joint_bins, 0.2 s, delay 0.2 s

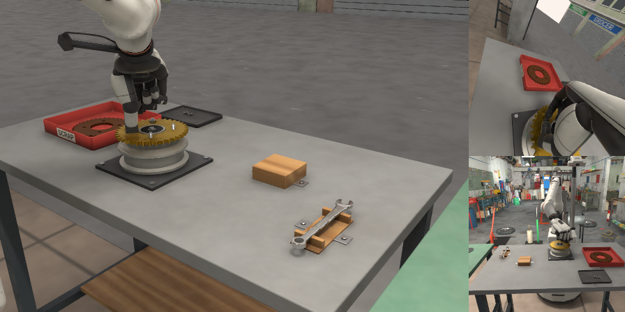R joints 11 3 120 29 59 -107, 531 38 80, -2 0 -100, 60 80 -1, 0, tips 24 51 154, 26 80 156, 9 62 98, -14 57 88, -30 57 79. Torso joints 409. Base. Camera 18 -751 409, 66 64 -39, 69 -73 -1

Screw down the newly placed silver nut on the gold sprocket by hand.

118 117 139 116 95 193 0 128 128 128 128 128 128 128 128 126 127 128 126 128 128 127 128 128 128 128
